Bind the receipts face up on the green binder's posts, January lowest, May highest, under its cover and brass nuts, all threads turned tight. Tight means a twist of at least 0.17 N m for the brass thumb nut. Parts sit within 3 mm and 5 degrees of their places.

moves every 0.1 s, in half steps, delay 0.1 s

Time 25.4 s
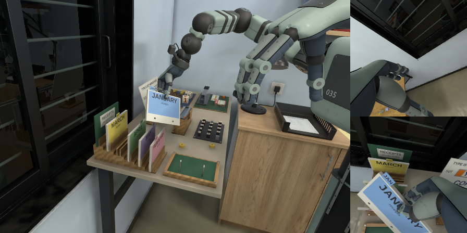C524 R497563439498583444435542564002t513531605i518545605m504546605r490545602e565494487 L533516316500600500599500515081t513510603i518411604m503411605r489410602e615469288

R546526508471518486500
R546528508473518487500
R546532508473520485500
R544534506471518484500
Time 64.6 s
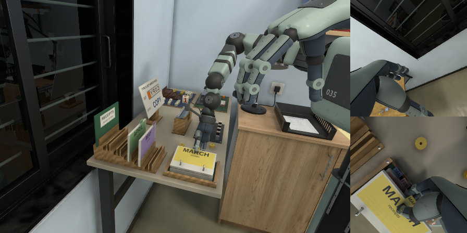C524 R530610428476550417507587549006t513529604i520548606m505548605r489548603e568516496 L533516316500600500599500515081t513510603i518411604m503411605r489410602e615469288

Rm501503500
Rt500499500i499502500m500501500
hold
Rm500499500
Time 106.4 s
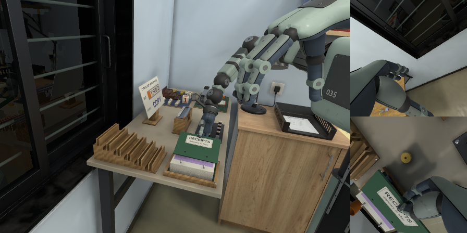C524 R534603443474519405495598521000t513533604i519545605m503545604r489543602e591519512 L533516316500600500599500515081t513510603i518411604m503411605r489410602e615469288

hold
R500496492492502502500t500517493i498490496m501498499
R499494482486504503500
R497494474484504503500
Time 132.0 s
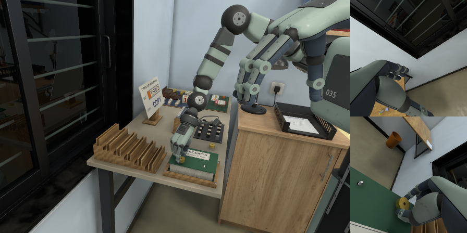C524 R515607411501600500436501423009t512525604i514555605m506537554r492534548e551494446 L533516316500600500599500515081t513510603i518411604m503411605r489410602e615469288

R506498498500598500500
R506496496500596502500
R504498496500594502500t503512497i501487496r500501499
R504498496500596500500
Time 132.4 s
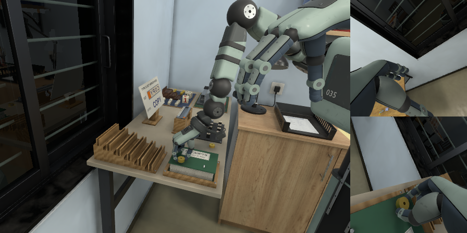C524 R515607411501600500401501487009t512525604i513556605m506538553r492535548e552492434 L533516316500600500599500515081t513510603i518411604m503411605r489410602e615469288

R502498498500604500500
R502498498500614500500
R502498498500616500500t504510497i502490497
R502498500502616500500t503509497
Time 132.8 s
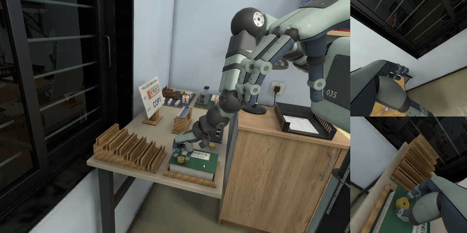C524 R515606411501600500419501558009t512525604i512556605m506538553r492536547e553499421 L533516316500600500599500515081t513510603i518411604m503411605r489410602e615469288

R502498500502612500500t503509498i501491498
R502498502500610500500t502508498i501492498e519572443
R502498504500600500500t501504499i500497499e527570441
R502498502500584502500t500501500i500501500
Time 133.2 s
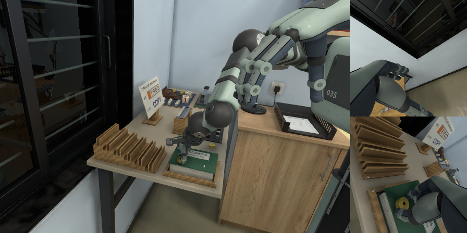C524 R515607411501600500489500599010t513524604i513555605m506538553r492536547e555513411 L533516316500600500599500515081t513510603i518411604m503411605r489410602e615469288

R502498500500556502500t500501500
R504498500t501500500i500501500
Rt501499500i500501500
Rt500497500i500502500
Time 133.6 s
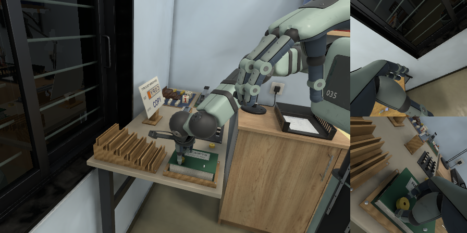C524 R515606411500600500530500595012t512523605i513557605m506538553r492536547e559525404 L533516316500600500599500515081t513510603i518411604m503411605r489410602e615469288

Rt500492500i500506500m500499502r500499502
Rt500493500i500506500m500499505r500499504
Ri500504500m500498506r500499504
Ri500501500m500499506r500499505
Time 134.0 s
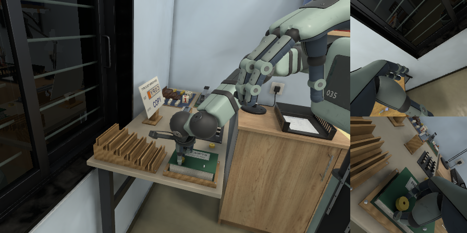C524 R515606410500600500530500595020t513517605i513563605m506537555r492535549e559525404 L533516316500600500599500515081t513510603i518411604m503411605r489410602e615469288

R502496506500494500500i500499500m500500505r500499504
R502496506500484500500r500499504e496474506
R504496506500454500500r500500502
R504498504500424500500
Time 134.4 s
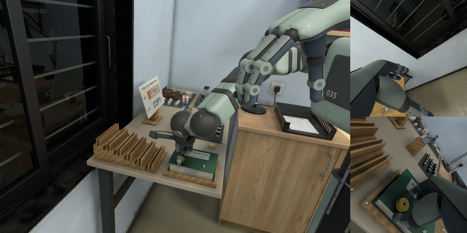C524 R514606411501600500524499597022t513515605i513563605m506536562r492534554e558522404 L533516316500600500599500515081t513510603i518411604m503411605r489410602e615469288

R504498500498404500500
R504498500498392500500
R504498502500386502500e496434538
R504498502500382502500e489448555
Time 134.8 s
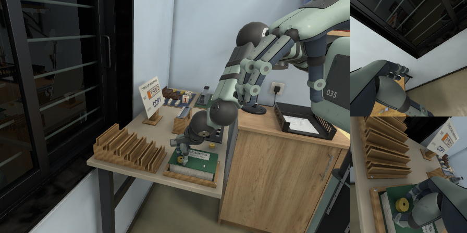C524 R515606411501600500458500591022t513515605i513563605m506536562r492534555e555505411 L533516316500600500599500515081t513510603i518411604m503411605r489410602e615469288

R504500502498382500500
R502500504498388500500
R502498504500392502500
R502498502500398502500
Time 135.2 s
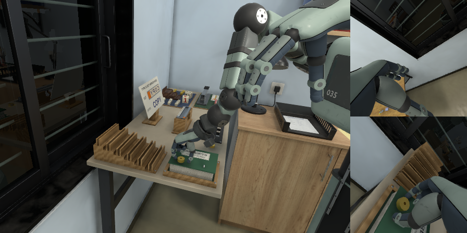C524 R515606411501600500404501528022t513515605i513563605m506536562r492534555e554494423 L533516316500600500599500515081t513510603i518411604m503411605r489410602e615469288

R500498502500404502500
R498498504500404500500
R498498504500398500500
R500500504498394500500
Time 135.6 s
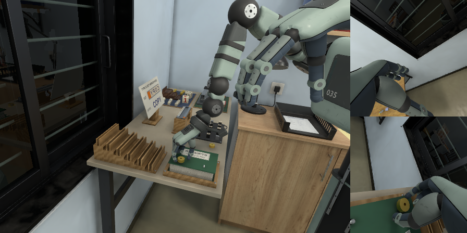C524 R515606411501600501410501456022t513515605i513563605m506536562r492534555e552491438 L533516316500600500599500515081t513510603i518411604m503411605r489410602e615469288

R500500504498386500500
R500500502500380500500
R502500502500380500500
R502500500500380500500
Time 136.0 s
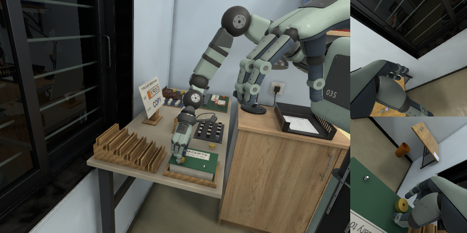C524 R515606411500600500471500404022t513515605i513563605m506536562r492534555e549497444 L533516316500600500599500515081t513510603i518411604m503411605r489410602e615469288

R502500500500380500500
R504500500500380500500
R504498502500382500500e496608492
R502498504500384502500t500504500i500498500
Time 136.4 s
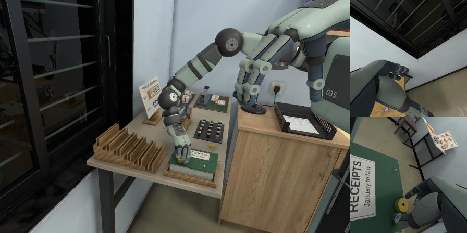C524 R515606410500600500557499418022t513515605i513563605m506536562r492534555e547515442 L533516316500600500599500515081t513510603i518411604m503411605r489410602e615469288

R502498506500386502500t500505500i500496500
R504498504502394500500t500505500i500496500
R506496500502416500500t500505500i500496500
R506496498502452500500t500504500i500496500e506506466
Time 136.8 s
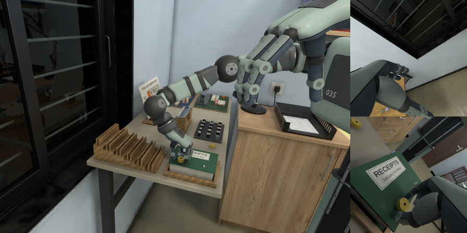C524 R514606411500600499599500488016t513519605i513560605m506536562r492534555e549534435 L533516316500600500599500515081t513510603i518411604m503411605r489410602e615469288

R504496502502500500500t500501500i500499500
R502496504500546500500t500504499i500496499
R504498506500586500500t500509498i501492498m500500498r500500498
R504498506500608500500t501515496i502486496m500500497
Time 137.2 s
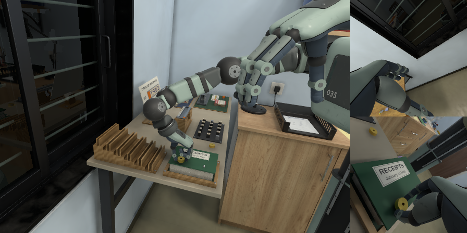C524 R514606410501600500600499493012t513522605i513557605m506536562r492534555e548532434 L533516316500600500599500515081t513510603i518411604m503411605r489410602e615469288

R504496502500614500500r500500497
R504496500500616500500t503513496m500500497e496406534
R504496500500616500500r500500498
R504496502500616500500m500500497r500500498
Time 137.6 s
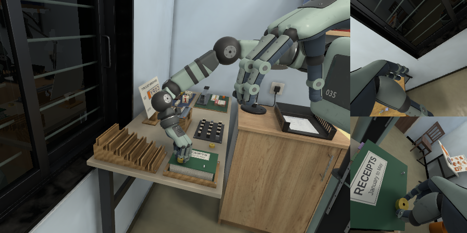C524 R514606411501600500564500423009t511524604i513555605m506536559r492534552e547516443 L533516316500600500599500515081t513510603i518411604m503411605r489410602e615469287

R504496502498612500500r500500498
R504496502500614500500
R502496500500614500500t504513496m500500498r500500498
R502498500500614500500e512462505
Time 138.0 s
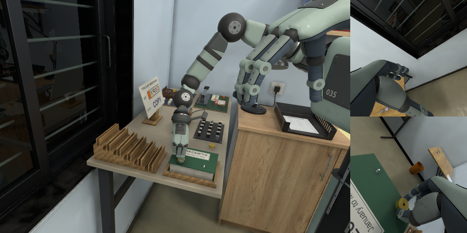C524 R515606411501600500483500401009t511524604i513555605m506536556r492534550e549499448 L533516316500600500599500515081t513510603i518411604m503411605r489410602e615469287

R504498500500614500500
R504498500500610500500m500501498r500501499
R504498498500602502500
R502498498502594500500
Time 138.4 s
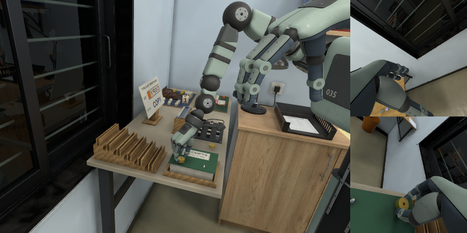C524 R515606411501600500415501447009t512525604i513556605m506537554r492534548e551492445 L533516316500600500599500515081t513510603i518411604m503411605r489410602e615469287

R502498498500592500500t503512497r500501499
R502498498500596500500
R502498498500600500500
R500498498502608500500
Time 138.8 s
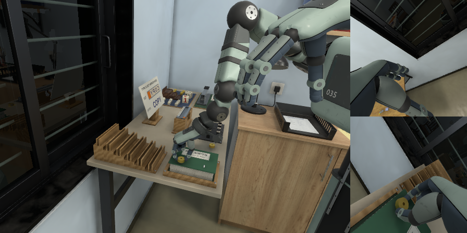C524 R515606411501600500401501513009t513525604i513556605m506538553r492536547e552494431 L533516316500600500599500515081t513510603i518411604m503411605r489410602e615469287

R500498498502616500500
R502498498500618500500
R502498500500616500500
R504500502500612500500e515566445
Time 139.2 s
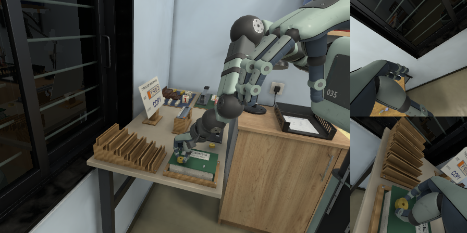C524 R515606411500600500441500581010t513524604i513555605m506538553r492536547e552505418 L533516316500600500599500515081t513510603i518411604m503411605r489410602e615469288

R504500502500604500500t502508498i501493498e526566433
R504498502500592498500t500502500i500499500e531566436
R504498500498568500500t500501500i500501500
R502498500498526500500t500501499i500502500
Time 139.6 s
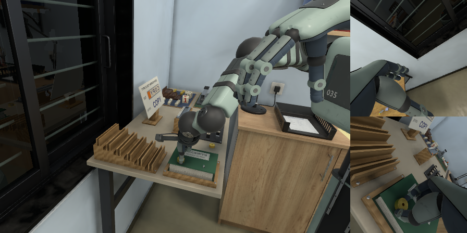C524 R515606411500600501515499599011t513522605i513554605m506538553r492536547e557518406 L533516316500600500599500515081t513510603i518411604m503411605r489410602e615469288

R502500502500484500500t500500499i500501500
R504500504500440500500t500499500i500501500
R506498502500412500500t501496500i500504500
R504496500498394500500t500493500i500506500m500499504r500499503
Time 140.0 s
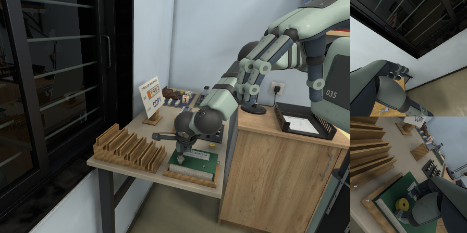C524 R514606411500600501508499600013t513521604i513557605m506538553r492536547e557516407 L533516316500600500599500515081t513510603i518411604m503411605r489410602e615469288

R502498500498386500500t500493500i500504500m500500505r500499504e494430536
R504498502500382500500t500496500i500502500m500500505r500499505e489446548
R504500502500382502500t500499500m500500505r500499505
R502500502498384502500m500500504r500499504e491456562
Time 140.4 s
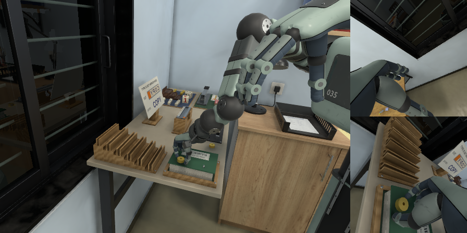C524 R515606411501600501432500573022t513515604i513562605m506537557r492535551e555500415 L533516316500600500599500515081t513510603i518411604m503411605r489410602e615469288

R502498502498388500500i500501500m500500503
R502498502500396500500
R500498504500402502500
R500498504498404502500
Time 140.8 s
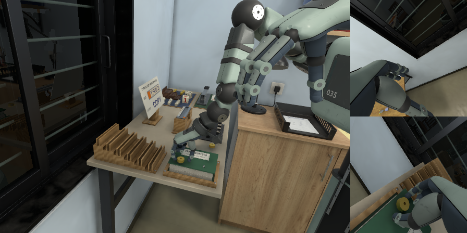C524 R515606411501600501400501499023t513515604i513563605m506537562r492534555e553492429 L533516316500600500599500515081t513510603i518411604m503411605r489410602e615469288

R498498504498402500500m500500501
R498498504500398500500
R500498504500388502500
R500500502498382500500
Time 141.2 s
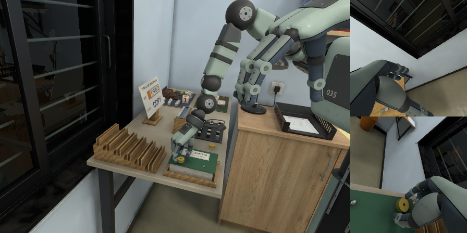C524 R515606411501600501426501433023t513515604i513563605m506537562r492534555e551492442 L533516316500600500599500515081t513510603i518411604m503411605r489410602e615469287

R500500502498380500500
R502500502500382500500
R502500500500382502500
R504498500500382500500
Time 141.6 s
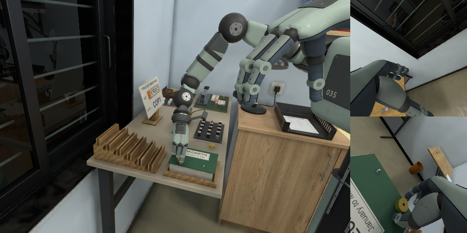C524 R514606411500600500504500400023t513515604i513563605m506537563r492534555e548503444 L533516316500600500599500515081t513510603i518411604m503411605r489410602e615469288

R504498500500380500500
R502500502502382502500t500501500e503616490
R502500506502382502500t500505500i500496500
R502496504502386500500
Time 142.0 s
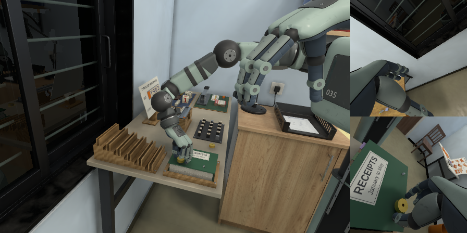C524 R514606411500600500580500441022t513515604i513563605m506537563r492534555e547524442 L533516316500600500599500515081t513510603i518411604m503411605r489410602e615469287

R504496502502404500500t500504500
R506496498502430500500t500504500i500496500e510520456
R504496500502462500500t500504500
R504496504500486500500t500504500i500496500
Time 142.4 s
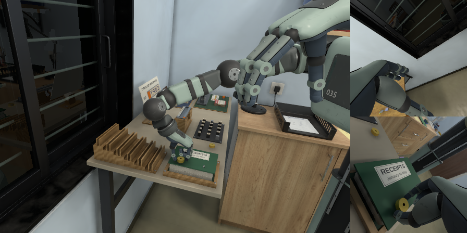C524 R514606411500600500600500507015t513520604i513559605m506537563r492534555e549536432 L533516316500600500599500515081t513510603i518411604m503411605r489410602e615469287

Rt500501500i500499500
R504498504t500506499i500495499m500500498r500500499
R504498502500502500500t501511497i501490497m500500497r500500497
R504498502500516500500t501513496i501488496
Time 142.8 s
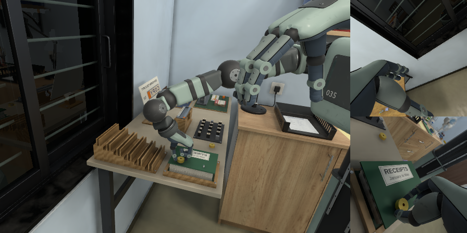C524 R514606411501600500599499513012t513522605i513557605m506537562r492534555e550536431 L533516316500600500599500515081t513510603i518411604m503411605r489410602e615469288

R504498502500538500500t501514496i502487496m500500497
R504498502500570502500r500500498
R504498502500598502500m500500497r500500498
R504496502500610500500r500500498
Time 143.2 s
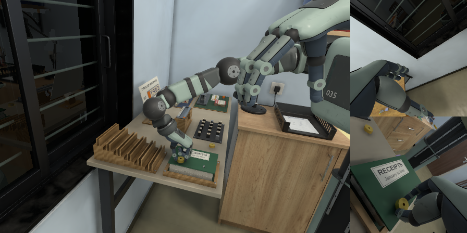C524 R514606411500600500599500484010t512524604i513555605m506537558r492534552e548532436 L533516316500600500599500515081t513510603i518411604m503411605r489410602e615469288

R504496502498614498500m500500497r500500498e490412538
R504496500498616498500
R504496500500616500500
R504496500500614502500t504513496m500500498r500501499
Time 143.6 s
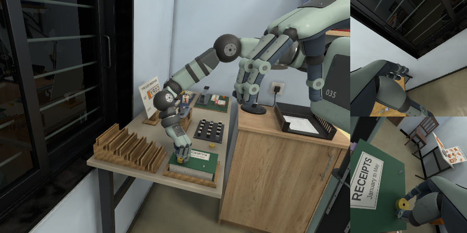C524 R514606411501600500554500416010t511524604i513555605m506537555r492534549e547514443 L532516316500600500599500515081t513510603i518411604m503411605r489410602e615469287

R502498500500614502500
R502498500498612500500
R504496500498614500500m500501499r500501499
R504498500500614500500
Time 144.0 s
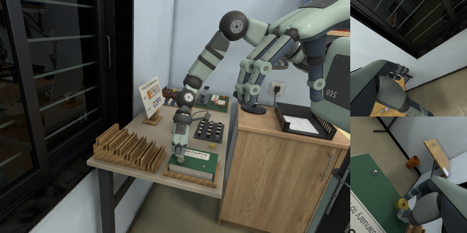C524 R514606411501600500473500404010t512524604i513555605m506537553r492535548e549498445 L533516316500600500599500515081t513510603i518411604m503411605r489410602e615469287

R504498500502612500500
R504498500502606500500r499501499
R504498498500600500500
R502498498500598502500
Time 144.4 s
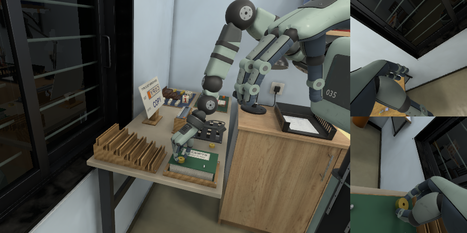C524 R515606411501600500411501455010t512524604i513555605m506538553r492536547e552491439 L533516316500600500599500515081t513510603i518411604m503411605r489410602e615469288

R502498498500596500500
R502498498500598500500
R500498500502604500500
R500498500502614500500
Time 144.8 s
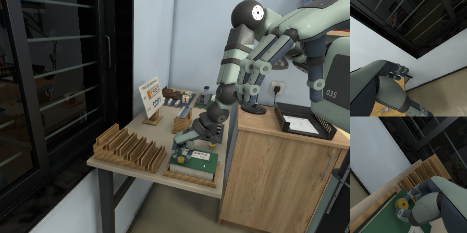C524 R515606411501600499403501524010t512524604i513555605m506538553r491536547e553494425 L533516316500600500599500515081t513510603i518411604m503411605r489410602e615469288

R500498500500616500500
R502500500500616500500
R502500500500610498500
R504500502500606498500t503511497i501490497e515576451
